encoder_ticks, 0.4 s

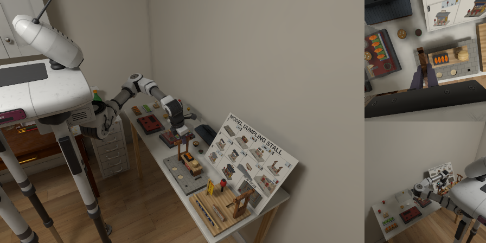R joints -39 102 81 128 89 89 92, 623 -167 151, 25 -1 -97, -4 -100 0, 11. Torso joints 599. Base. Camera 156 -895 862, 44 70 -56, 85 -53 1
1600,3212,2967,3508,3061,3059,3098,11,599,0,0,2048

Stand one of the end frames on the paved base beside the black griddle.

1600,3212,2967,3508,3061,3059,3098,36,599,0,0,2048
